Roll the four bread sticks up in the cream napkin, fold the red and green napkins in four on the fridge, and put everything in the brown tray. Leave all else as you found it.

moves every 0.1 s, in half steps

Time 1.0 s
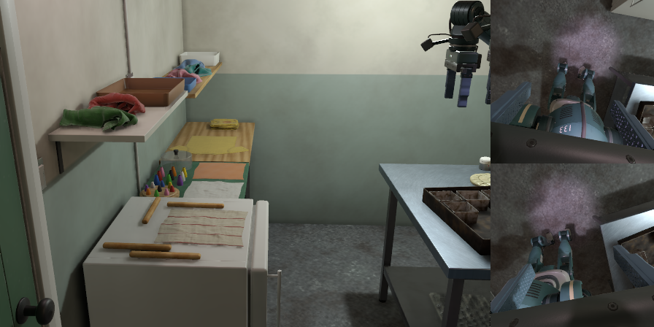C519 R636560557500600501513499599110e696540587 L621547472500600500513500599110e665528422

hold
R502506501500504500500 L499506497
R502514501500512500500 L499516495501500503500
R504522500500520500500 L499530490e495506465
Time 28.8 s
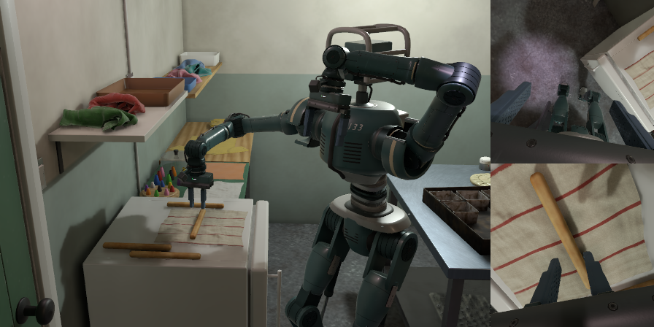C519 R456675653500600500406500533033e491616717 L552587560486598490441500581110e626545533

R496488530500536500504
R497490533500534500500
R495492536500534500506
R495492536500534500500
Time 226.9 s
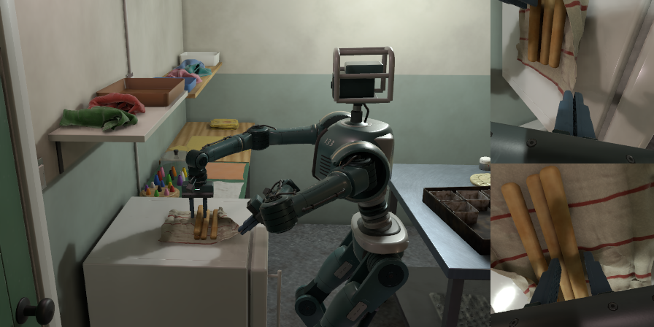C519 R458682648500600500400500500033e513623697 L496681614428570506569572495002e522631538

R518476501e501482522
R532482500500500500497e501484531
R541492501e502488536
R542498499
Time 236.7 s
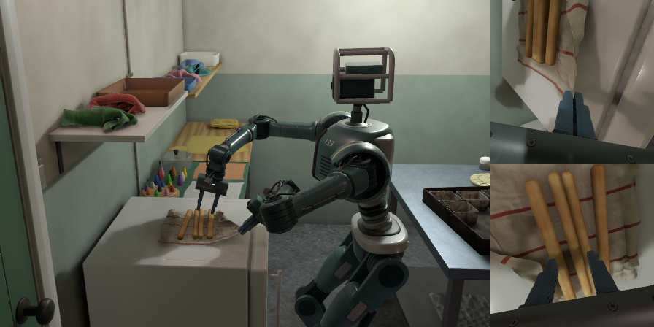C519 R462677648476597501403476500041e514616712 L496681614428569505569572495002e522631538

R449498500500500488500
R446506501500500488500
R443508502502500489503
R450508503500502493500
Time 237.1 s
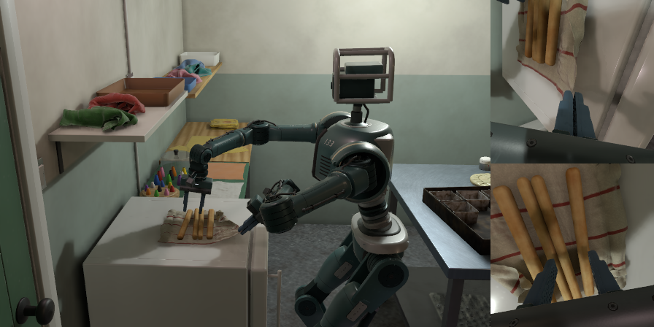C519 R451678649485599501401485500044e513619701 L496681614428570505569572495002e522631538

R464508502500502496500
R482504503
hold
hold
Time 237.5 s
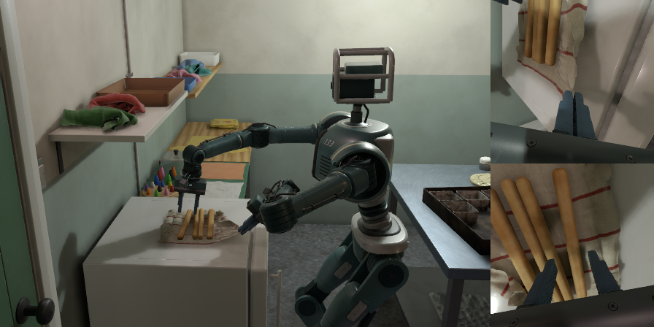C519 R447679649486599501401486501044e513620695 L496681614428570506569572495002e522631538

R500500500
R498502499500500500497
R495508497498502499496
R493518496499504497500
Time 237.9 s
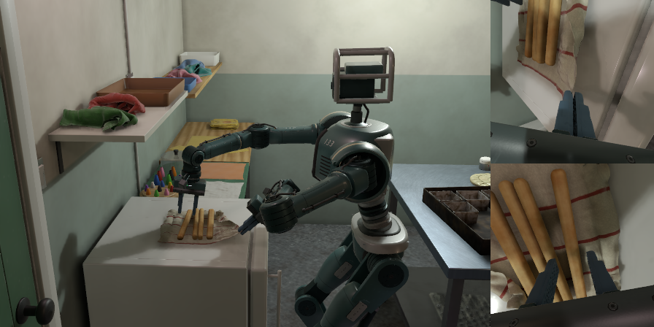C519 R447680649487599500401487502040e513621695 L496681614428570506569572495002e522631538

R492526498500506496497
R492530498500506496500
R494530499500504496497
R497526498
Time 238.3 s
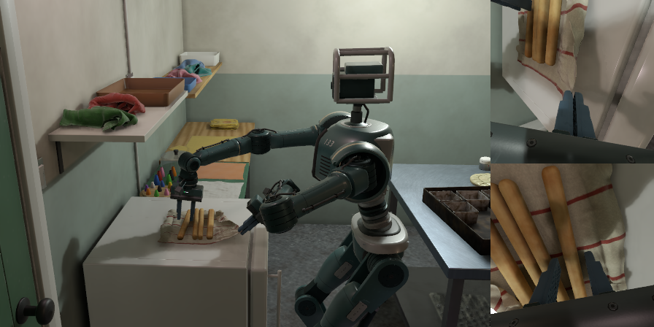C519 R445686648490600501401490505034e513624688 L496681614428570505569572495002e522631538

R500524500501500498497
R500522500
R500516500
R500510500498500499500
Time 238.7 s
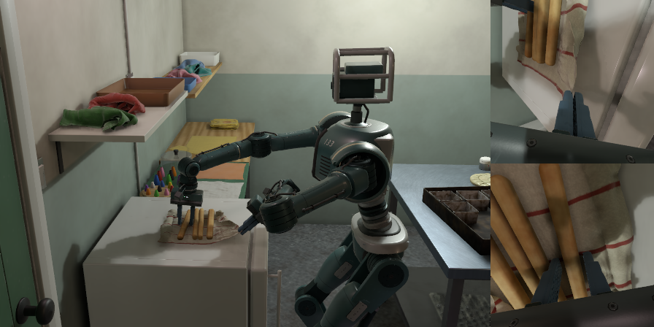C519 R445690648491600501401491505031e514627686 L496681614428570506569572495002e522631538

hold
hold
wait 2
R500500500500500500497
R500500500500500500496
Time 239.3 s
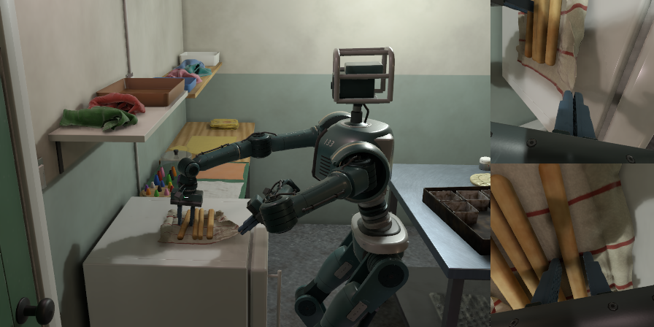C519 R445690648491600501401491505031e514627686 L496681614428570506569572495002e522631538

hold
R500500500500500500497
hold
R500500500500500500497
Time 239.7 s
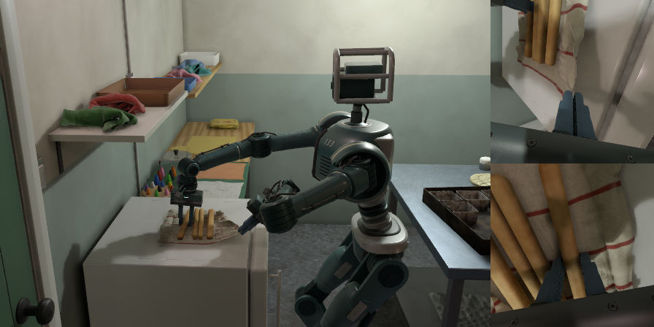C519 R445690648491600501401491505024e514627686 L496681614428570506569572495002e522631538

hold
hold
R500500500500500500497
hold
hold
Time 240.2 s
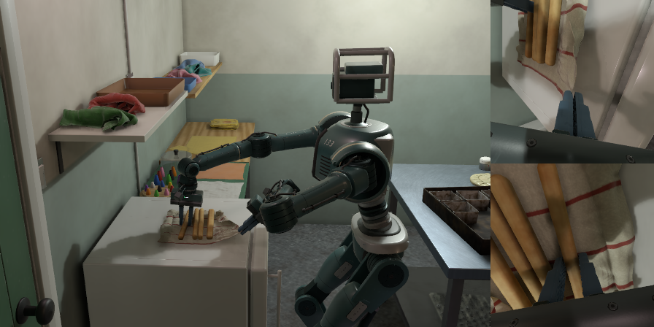C519 R445690648491600501401491505020e514627686 L496681614428570506569572495002e522631538

R503498499500496496500
R504496500501494494500
R510496499500494496500
R513496501500496496497
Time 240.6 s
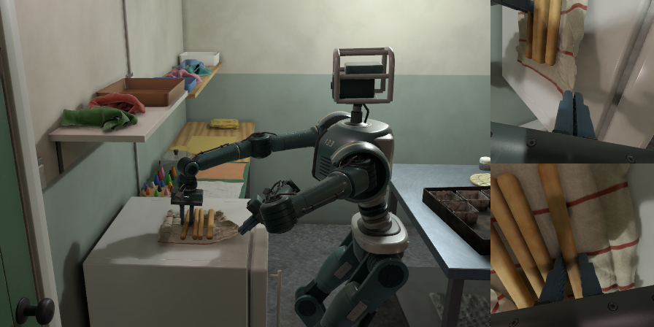C519 R447690648494600501400494501019e514627685 L496681614428570506569572495002e522631538

R515498502499498497509
R514498499499498497500
R509496501499500497497
R504492500500500496509
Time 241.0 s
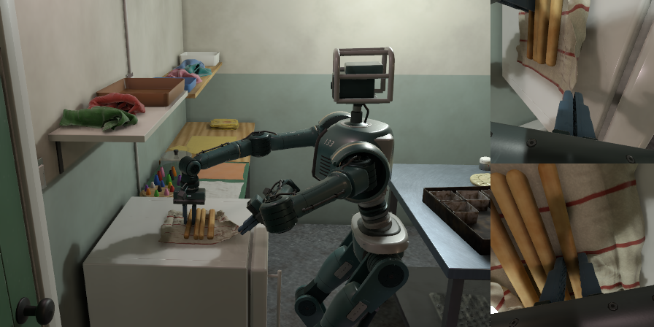C519 R449689648497600500400497501018e514627688 L496681614428570506569572495002e522631538

R500484500
R500478500501500498497
R504472500501500498509e498478503
R509468501499500497500
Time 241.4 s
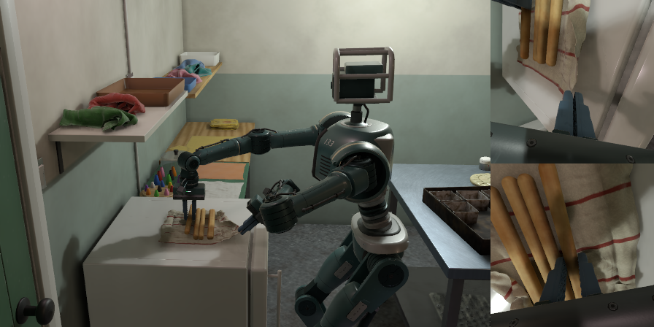C519 R450684648498600501400498500017e513624688 L496681614428569506569572495002e522631538

R514472499499500497500
R519478499
R525484501
R530490501
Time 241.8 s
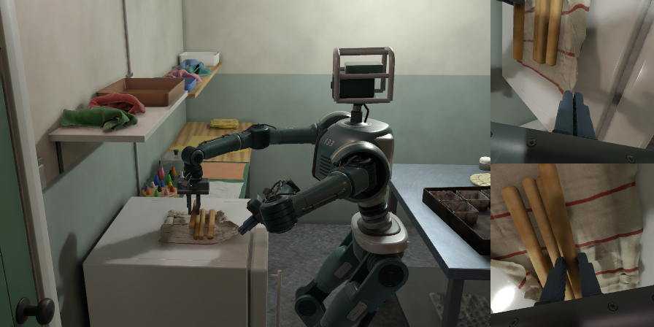C519 R454680648499600501400499501018e513621693 L496681614428570506569572495002e522631538

R527496502
R520498502
R509500501
hold
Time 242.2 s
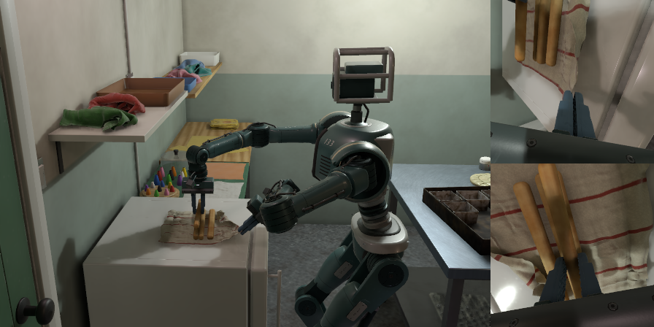C519 R458679648499600501400499501018e513620698 L496681614428570506569572495002e522631538

hold
R511504497500500504500
R521506496499498513500
R528508496500498521500
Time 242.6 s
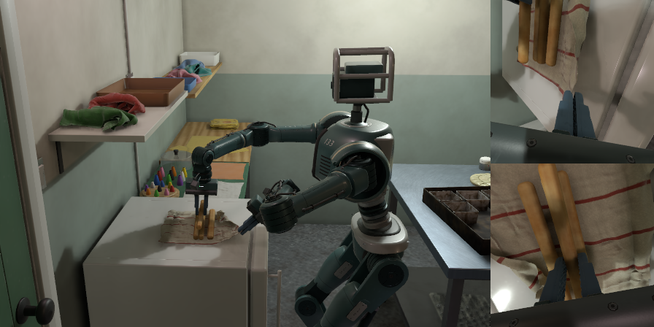C519 R460680648493600500400493500018e513621702 L496681614428570506569572495002e522631538

R529510494499498525500
R521512496499498522500e503488534
R511512497500498516500e505492519
R505510499499498509500
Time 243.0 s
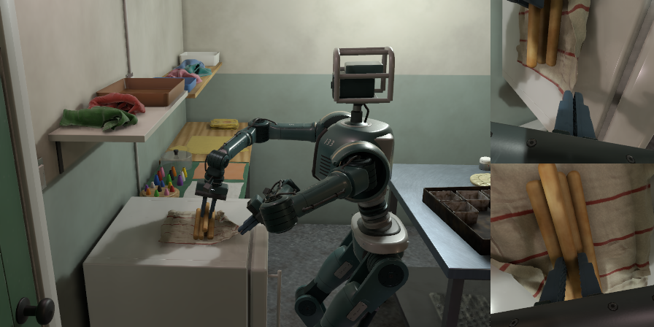C519 R464683647478598500402478498018e514619710 L496681614428569506569572495002e522631538

R503512499500500504500
R502512501500500504500
R501512498500500504500
R500508500500500504500
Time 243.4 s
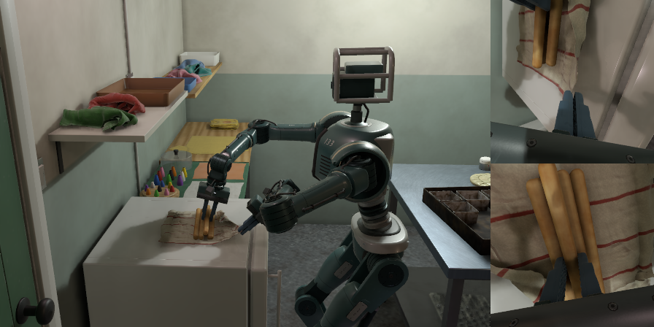C519 R465685647475597500403475499018e514620711 L496681614428570506569572495002e522631538

R500506500
hold
hold
hold
R499502502501500498510
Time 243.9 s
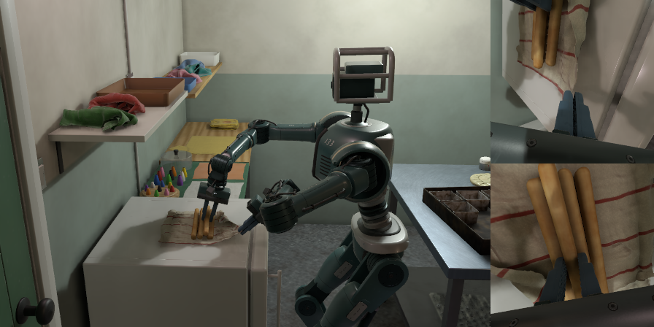C519 R465685647474597500403474498018e514621711 L496681614428569506569572495002e522631538

R499500502501500498514
R500500500500500496500
R501498498499500495500
hold
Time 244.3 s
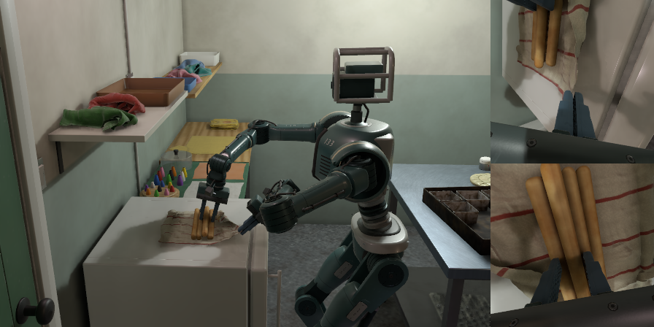C519 R465685647477597500403477498032e514621711 L496681614428570506569572495002e522631538

R500500500501500498500
R500500500
hold
R500498500
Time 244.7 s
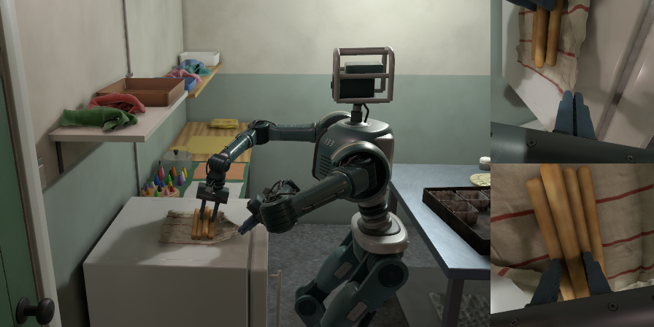C519 R465685647478597500403478498032e514621710 L496681614428570506569572495002e522631538

R500492500
R502484501
R504478500499500497500
R508474502
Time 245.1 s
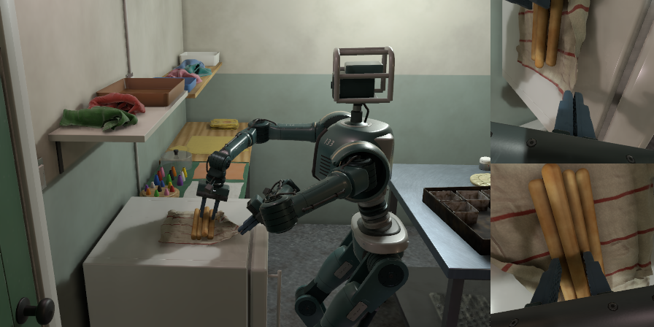C519 R465682647478598500402478498032e514619711 L496681614428570506569572495002e522631538

R513472510501502498500
R520470517
R530472527500502500500
R537476536500502500500
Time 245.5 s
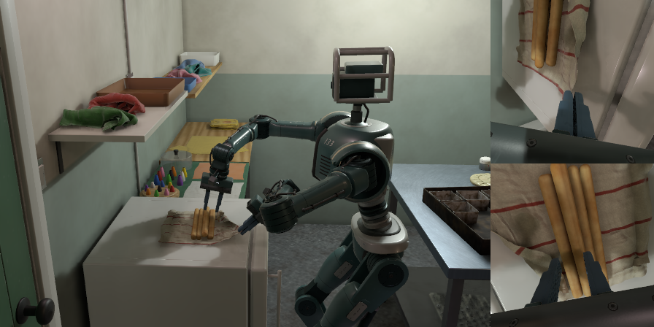C519 R469676650479598500402479499032e515616716 L496681614428570506569572495002e522631538

R540486539
R541494538500502500500e517490547
R541500540e520488549
R540500542
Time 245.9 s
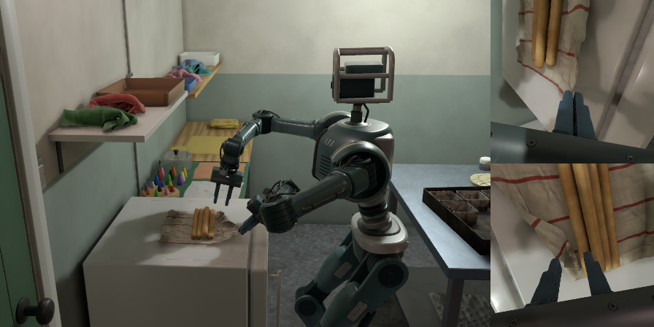C519 R478674658478598501402478501032e519614726 L496681614428570506569572495002e522631538

R535500535
R524500523
R514502513501500498500
hold
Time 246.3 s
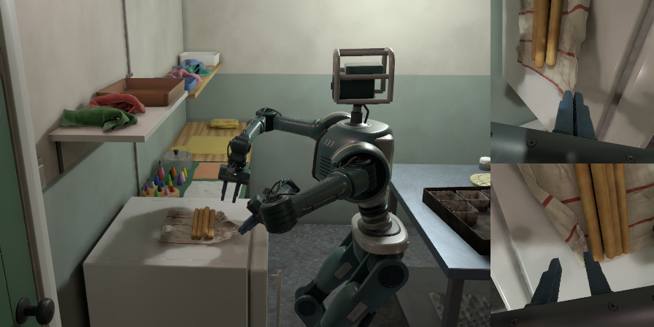C519 R484674664479598501402479501032e522613733 L496681614428569506569572495002e522631538

R500500500
hold
R498500499
R494506499500500493500
R489512498500500484497
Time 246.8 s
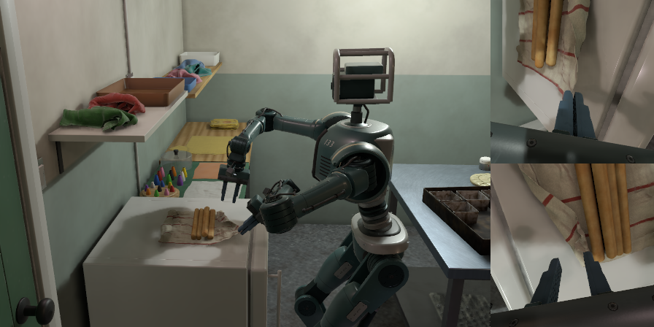C519 R483675664481598501402481501032e522614732 L496681614428569506569572495002e522631538

R485518498501500475500
R483520497500500468497
R484524495500500465500
R488524497500500468497
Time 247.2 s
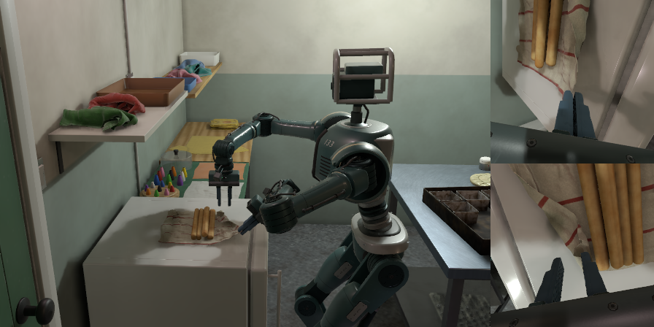C519 R480679663503600501400503501026e518618725 L496681614428570505569572495002e522631538

R489526498500500472500
R488528500499500478497
R491528499498500483500
R496524500501500487500
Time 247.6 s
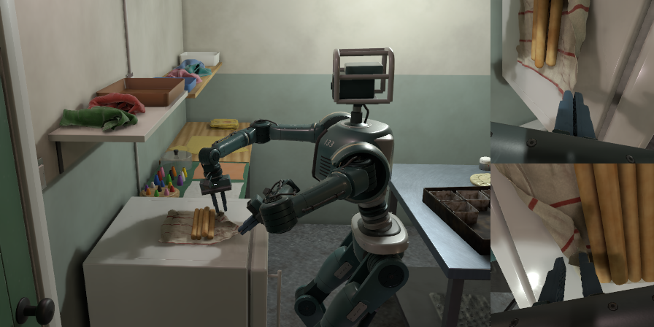C519 R478685663521598500402521501020e516623718 L496681614428570506569572495002e522631538

R498522499
R500520500
R499514502
R499508502
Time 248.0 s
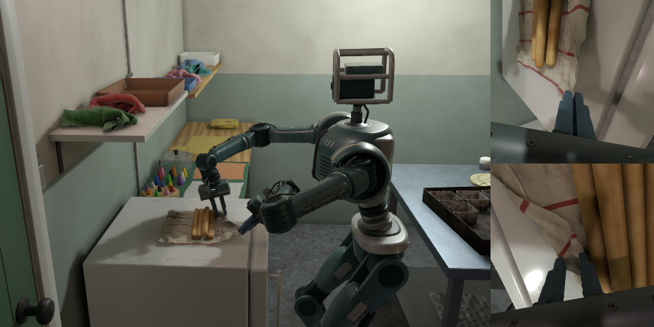C519 R478689663524597500403524501020e515625716 L496681614428570506569572495002e522631538

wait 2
R500500500
hold
R500500500500500500495
hold
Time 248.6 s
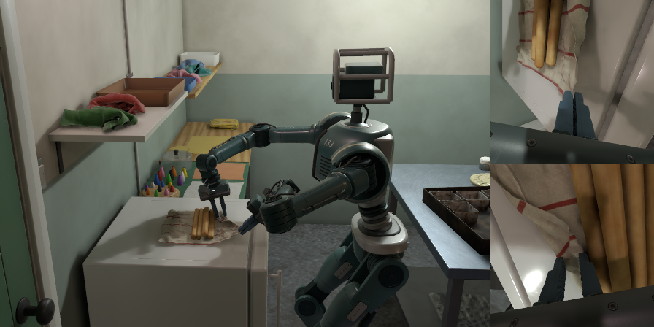C519 R478689663524597501403524501015e515626716 L496681614428570506569572495002e522631538

hold
hold
R503500499500500500495
hold
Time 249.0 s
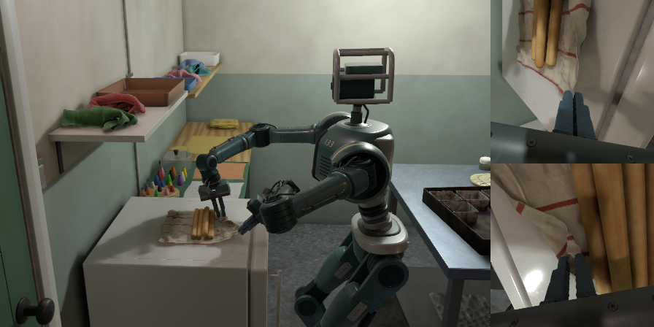C519 R478689663524597501403524501010e516626716 L496681614428570506569572495002e522631538

hold
hold
R500500500500500500497
hold
R502500501500500500504
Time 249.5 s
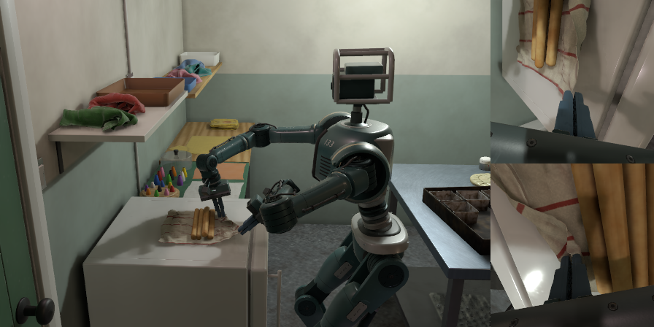C519 R478689663524597501403524501003e516626716 L496681614428570506569572495002e522631538

hold
R500500500
R501500498500500500497
hold
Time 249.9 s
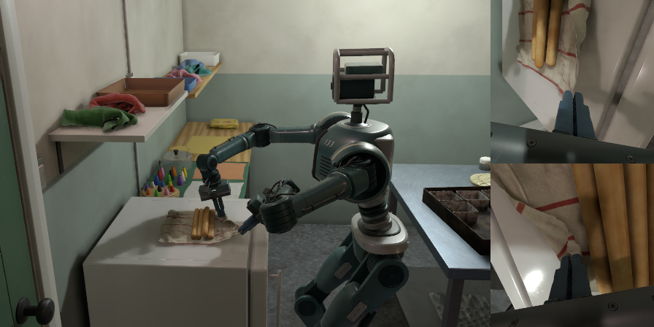C519 R478689663524597501403524501000e516626717 L496681614428570506569572495002e522631538

hold
hold
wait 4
R504496500500500504500 L497500501499500497500
R509490501500500512500e506482522 L497498501
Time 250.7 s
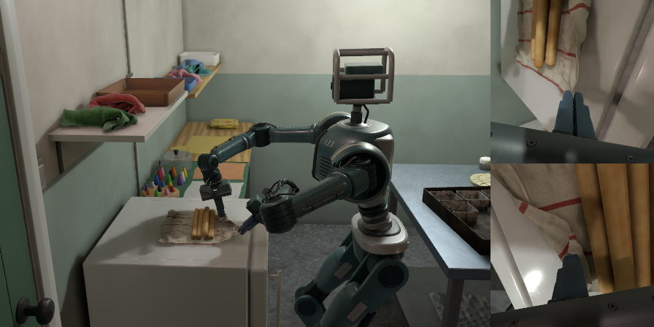C519 R479689663522598500402522501000e516625717 L496681614429570505570571495002e522631538

R515484502499500518500 L495494501499500495500
R519482504499500522500 L495494501499500490500
R521482503500500523500 L494494503500500488500
R520480502500500523500 L492494502500500488500
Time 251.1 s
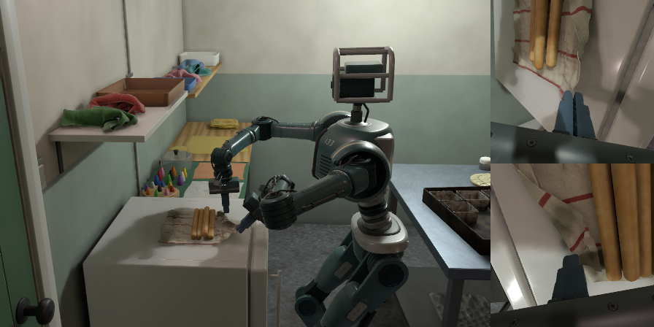C519 R483685664505600501400505501000e518621725 L494680615434575505575566494002e522628538

R521482503499500525500 L492494502498500487500
R523482504499500525500 L492492502499500486500
R521482503499500525500 L492492502499500486500
R519482504501500526500 L490492501499500486500
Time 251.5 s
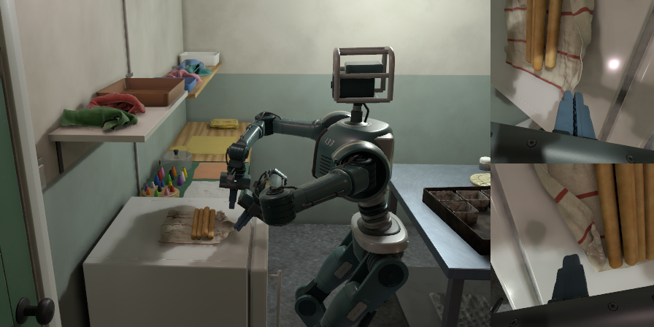C519 R487681664486599500401486501000e521617732 L493678615442582504581558494002e522626538

R514484504500500528500 L487494502499500481500
R511486502500500528500e510482515 L486494504499500478500
R506488501500500523500 L489494503498500480500e493480508
R504490500501500514500 L493496500499500486500
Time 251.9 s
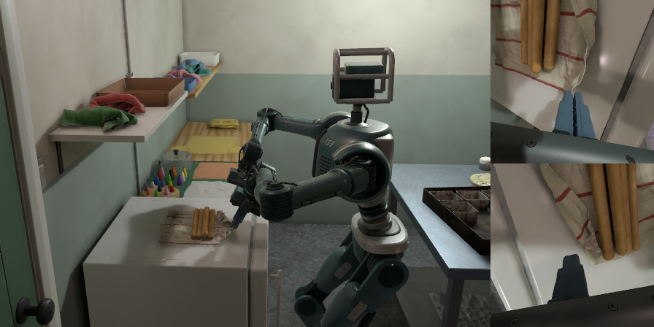C519 R489678665467595501405467501000e523614736 L490677615455589503589546493002e521623538

R503494499500500507500 L497498501
hold
L500500500
hold
R500502500500500500507
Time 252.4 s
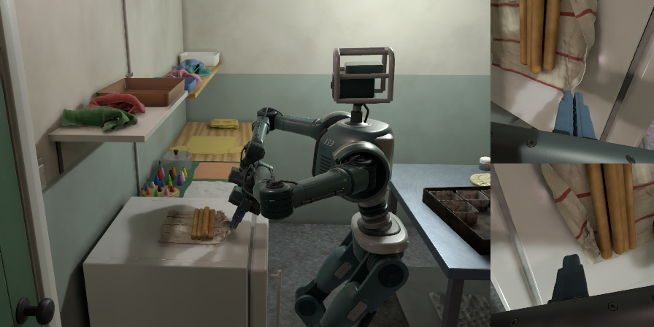C519 R490678665466594501406466501000e524614736 L490677615456590503590544493002e520622539

R493502500500500493500
R485504498500500484514
R475506495500498477500
R474508494500498472510
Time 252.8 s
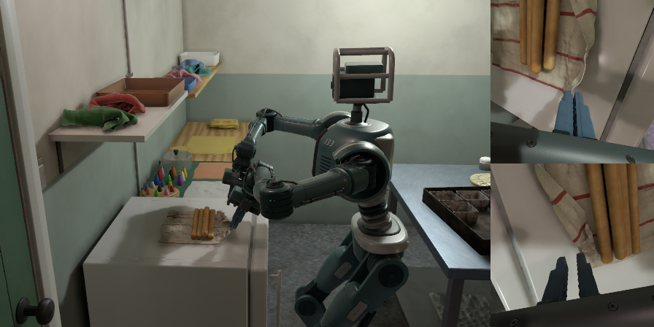C519 R486679664478598500402478500018e522614734 L490677615456590503590544493002e520622539

R475510495502498469500
R478514494500498468511
R481516496500498468500
R483516497501500470513
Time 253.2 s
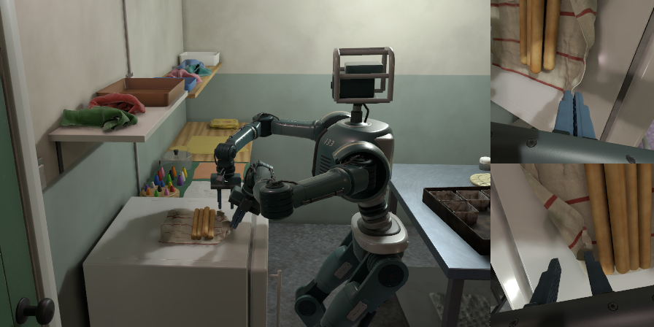C519 R481682663503600501400503499038e519617727 L490677615456590503590544493002e520622539

R488520497501500470500
R492522498501500470504
R497522498500500479500
R498518499501500491500
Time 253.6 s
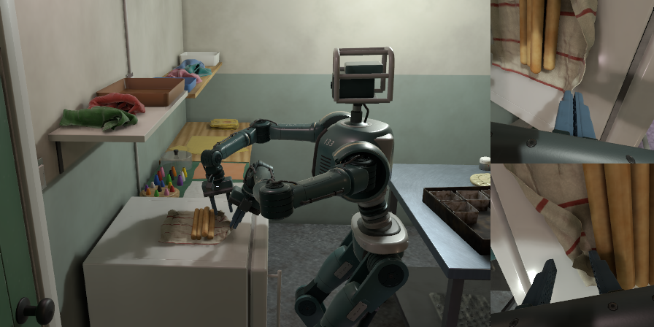C519 R480686663520598501402520499046e516622719 L490677615456590503590544493002e520622539

R502516501
R502516501500500500500
R500514500
R500508500
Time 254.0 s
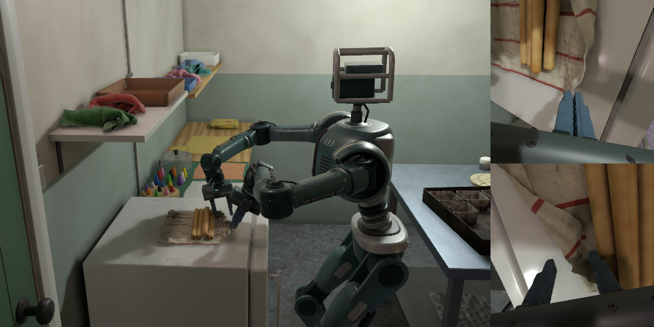C519 R480689663521598501402521499046e516624718 L490677615456590503590544493002e520622539

R500504500
hold
hold
hold
hold
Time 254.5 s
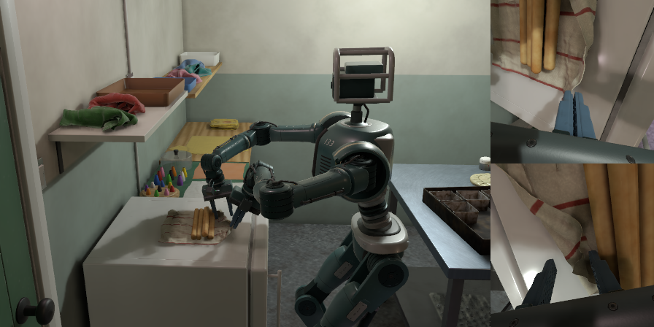C519 R480689663521598501402521499046e516624718 L490677615456590503590544493002e520622539

R504500500
R509500501
R515500502
R520502502
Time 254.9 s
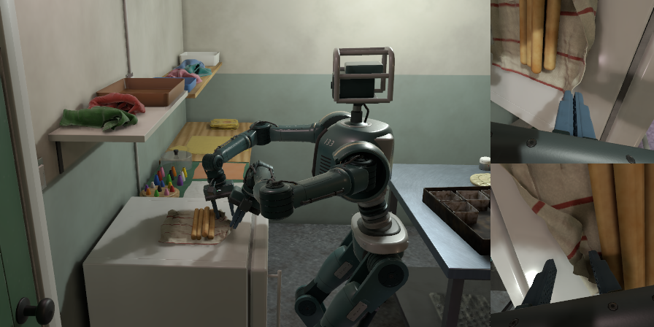C519 R482689663521598501402521499046e516624720 L490677615456590503590544493002e520622539

R522502501e505496515
R522500501e503492511
R521500503
R521502503
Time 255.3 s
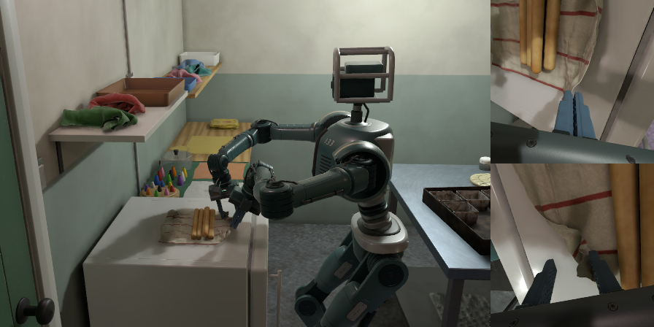C519 R487690663521598501402521499046e517623723 L490677615456590503590544493002e520622539

R520500502
R520500502
R521500503
R520500505
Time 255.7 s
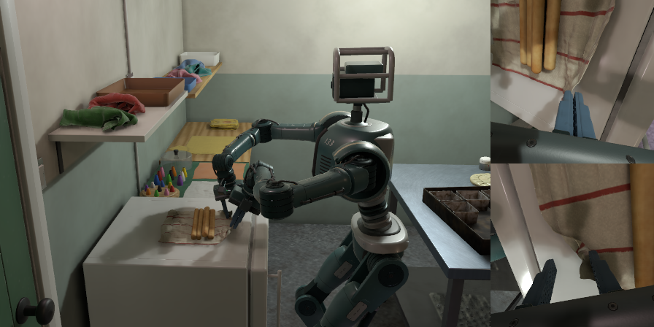C519 R491690664521598501402521499046e518623726 L490677615456590503590544493002e520621539

R520500505
R519500504
R515500502
R511500502
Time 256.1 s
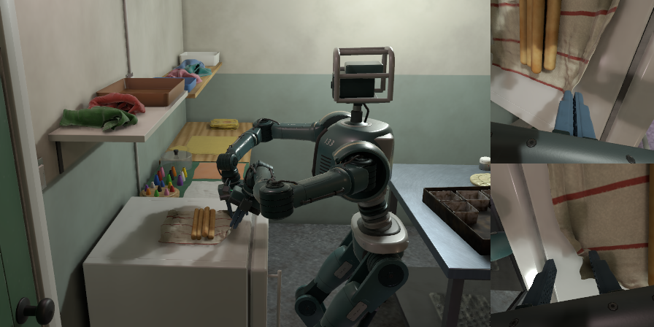C519 R495690665521598501402521499046e519623728 L490677615456590503590544493002e520621539

R506500501
hold
hold
R497502501499500509493
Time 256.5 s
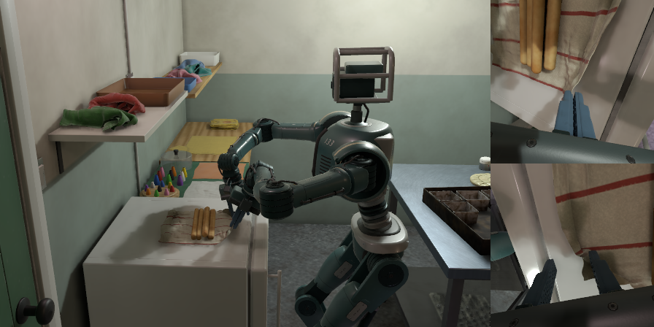C519 R496690665521598501402521499046e520623728 L490677615456590503590544493002e520621539

R495504501499500518500
R494504503500500521492
R492504502500500521492
R490506501499500518492
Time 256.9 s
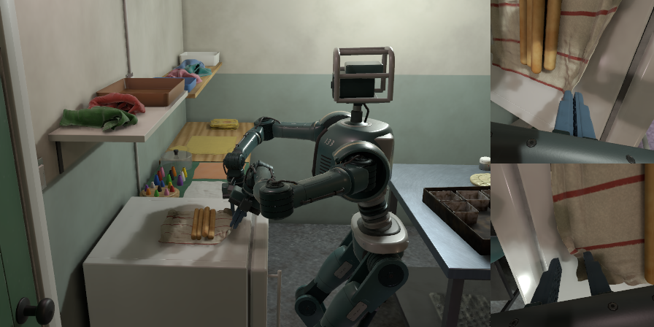C519 R494691665507600501400507499031e521623731 L490677615456590503590544493002e520621539

R487504502499500513492
R487504502499500509492
R488502500501500503492e498492496
R488502500500500500492
